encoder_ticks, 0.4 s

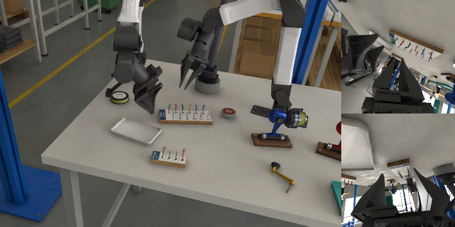R joints 25 13 109 60 49 -92, 311 -97 52, -30 59 -75, -90 -44 2, 75. L joints 81 5 111 52 135 100, 205 -28 99, 73 -4 -68, -27 90 -34, 16. Camera 1162 315 613, -79 -31 -53, -41 91 7
2329,2202,3283,2736,2602,1003,75,2967,2105,3308,2634,3590,3190,16

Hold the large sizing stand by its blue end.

2333,2215,3276,2741,2600,985,75,2972,2155,3297,2591,3605,3132,16
